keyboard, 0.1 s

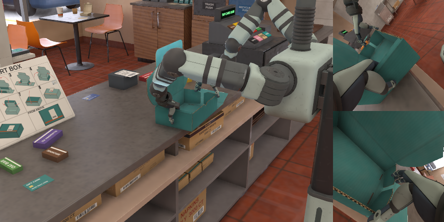R 178 641 1700, 0 100 0, -77 0 63, 81, tips 13 -21 98, 17 100 97, 2 103 97, -10 97 98. L 19 687 1499, -1 100 1, -51 0 -86, 9, tips 13 -32 102, 18 -53 104, 4 -53 105, -10 -53 101. Base. Camera 1654, -1 39 92, 100 2 0

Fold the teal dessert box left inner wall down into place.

R> w1 thumb 0 0 -1 middle 0 0 -1 L> x9 thumb 0 -1 -1
